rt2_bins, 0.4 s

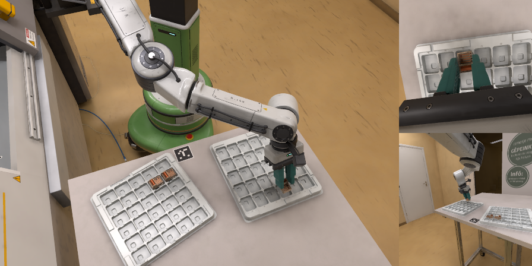R 542 666 64, 28 32 -91, 74 -67 0, 25. Camera 1006 599 856, -53 -23 -82, -40 91 1

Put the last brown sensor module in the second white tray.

0 158 68 143 129 128 197 254
